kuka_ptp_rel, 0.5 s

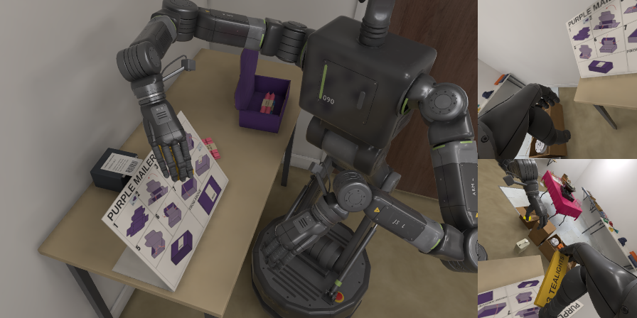R joints 110 44 -97 82 124 -68 -37, 518 -164 1144, 0 0 -100, 30 95 0, 96, tips 15 -20 119, 21 110 122, 4 108 125, -13 103 121, -28 102 104. L joints 46 41 -46 124 40 -79 36, 457 117 982, 12 -6 -99, -90 41 -14, 61, tips 15 -8 125, 21 -84 126, 4 -85 125, -13 -85 122, -28 -87 109. Torso joints 329. Base. Camera 879 355 1769, -52 -47 -71, -68 73 1

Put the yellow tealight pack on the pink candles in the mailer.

R: PTP_REL {A1 -0.04, A2 -0.08, A3 0.00, A4 -0.12, A5 0.01, A6 -0.02, A7 -0.05}
L: PTP_REL {A1 0.00, A2 -0.01, A3 0.00, A4 -0.09, A5 0.03, A6 0.05, A7 -0.05}
L: GRIP(61.3)
SET_base({forward -75.4, left 7.7, turn_left -17.02})
